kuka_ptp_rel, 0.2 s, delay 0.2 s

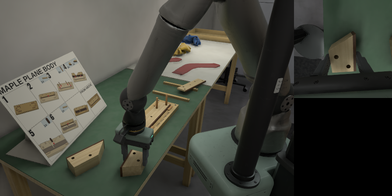R joints -94 32 -23 127 28 26 87, 145 383 838, -1 -1 -100, 61 79 -1, 57. Torso joints 517. Camera -396 527 1365, 83 -28 -47, -32 -95 1

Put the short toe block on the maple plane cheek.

PTP_REL {A1 2.39, A2 -3.13, A3 0.82, A4 0.14, A5 -4.82, A6 1.92, A7 -8.06}
GRIP(47.5)
